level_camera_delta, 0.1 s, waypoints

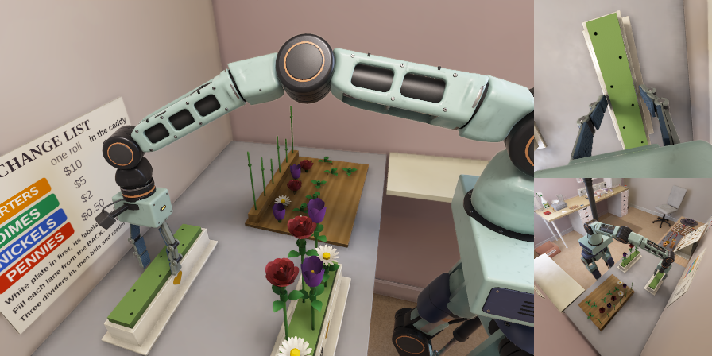R -288 535 510, -2 100 -8, -95 0 32, 72. Base. Camera 615, -4 54 84, 100 8 0

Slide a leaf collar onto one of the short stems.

R500490500499500501500 B501500500
